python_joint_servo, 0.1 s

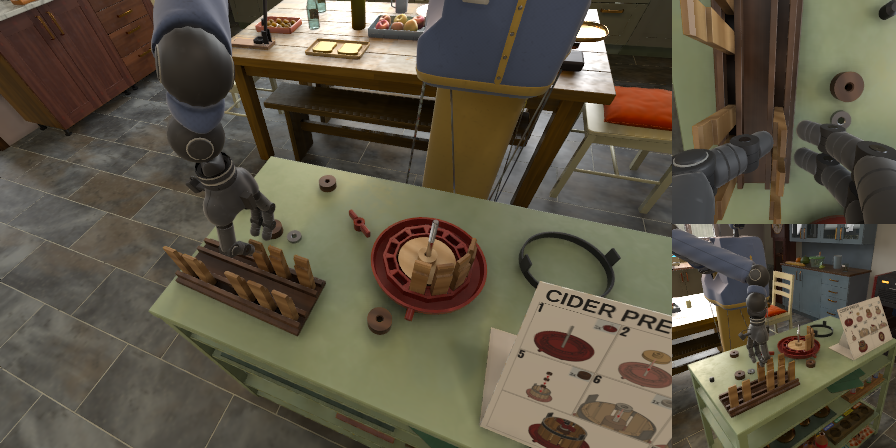R joints 114 32 -129 84 -68 24 -42, 874 -307 131, -5 0 -100, -100 -1 5, 22, tips 0 -22 177, 15 22 178, -15 22 178. Torso joints 669. Camera 1145 64 652, -55 -34 -77, -43 90 -9
arm.servo_j([1.987, 0.565, -2.251, 1.469, -1.193, 0.424, -0.731])
arm.gripper.move(0.022)
arm.move_thumb(0.000, -0.022, 0.177)
arm.move_index(0.015, 0.022, 0.178)
arm.move_middle(-0.015, 0.022, 0.178)
torso.move(0.669)

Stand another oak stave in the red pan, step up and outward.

arm.servo_j([1.973, 0.566, -2.250, 1.472, -1.180, 0.403, -0.724])
arm.gripper.move(0.013)
arm.move_thumb(0.000, -0.017, 0.177)
arm.move_index(0.015, 0.017, 0.178)
arm.move_middle(-0.015, 0.017, 0.178)
